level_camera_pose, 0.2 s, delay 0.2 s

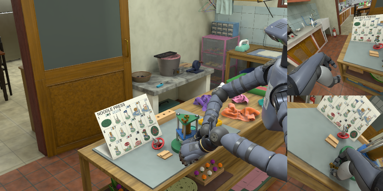R 212 950 1438, 0 100 0, -71 0 70, 3, tips 15 34 124, 16 60 126, 6 44 70, -10 40 62, -20 39 56. L 168 743 1106, 4 91 42, 100 0 -9, 15, tips 15 -26 124, 15 -68 125, 7 -43 74, -10 -40 66, -22 -39 59. Base. Camera 978, -1 37 93, 100 3 0
R553738610500600500429500570003t500500500i500500500m500500500r500500500l500500500 L542686526504591542600500491015t500500500i500500500m500500500r500500500l500500500 B500500500

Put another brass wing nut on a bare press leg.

R553725609500600500429500570000t500505499i500494498m500500496r500501496l500502497
